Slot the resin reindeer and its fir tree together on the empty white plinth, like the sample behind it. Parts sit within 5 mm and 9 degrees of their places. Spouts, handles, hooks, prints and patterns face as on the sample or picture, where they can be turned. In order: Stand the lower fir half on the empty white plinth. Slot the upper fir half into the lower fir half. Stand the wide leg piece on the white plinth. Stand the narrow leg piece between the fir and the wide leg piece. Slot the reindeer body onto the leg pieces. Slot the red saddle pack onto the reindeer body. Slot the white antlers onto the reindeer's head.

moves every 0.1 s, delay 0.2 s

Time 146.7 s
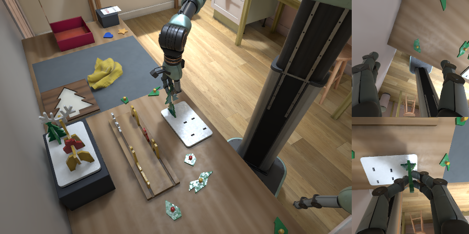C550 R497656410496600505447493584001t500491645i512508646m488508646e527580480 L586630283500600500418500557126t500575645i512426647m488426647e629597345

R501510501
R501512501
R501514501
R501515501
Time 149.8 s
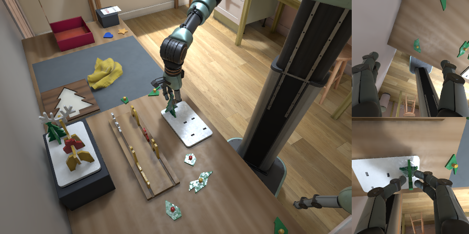C550 R497665410496600506447493584016t500483645i512516646m488516647e534586475 L586630283500600500418500557126t500575645i512426647m488426647e629597345

R509491488
R508504491
R505508496
R502510500
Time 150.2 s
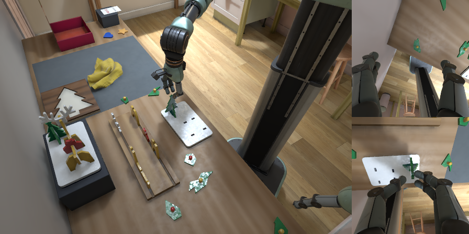C550 R498656408496600505446493584016t500483645i512516646m488516647e532584476 L586630283500600500418500557126t500575645i512426647m488426647e629597345

R501510501
R500510502
R500510502
R500509501
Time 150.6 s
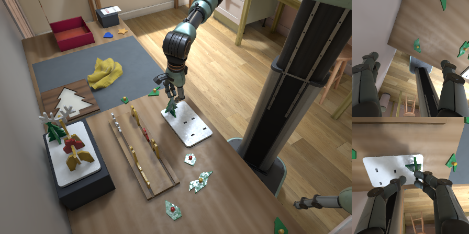C550 R499660406496600505446493584015t500483645i512515646m488515646e535587474 L586630283500600500418500557126t500575645i512426647m488426647e629597345

R501508501i500501501m500501501
hold
hold
Ri500501501m500502501
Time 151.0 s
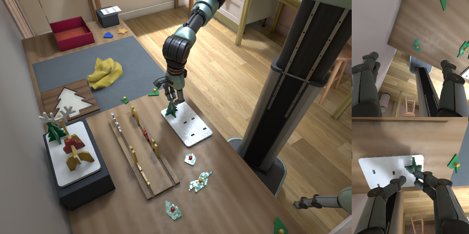C550 R499663407496600505446493584015t500483645i512515646m488515646e537588473 L586630283500600500418500557126t500575645i512426647m488426647e629597345

R500502501
hold
R500501501500499500500i500502501
R500495501500496499500
R498488500500491499500
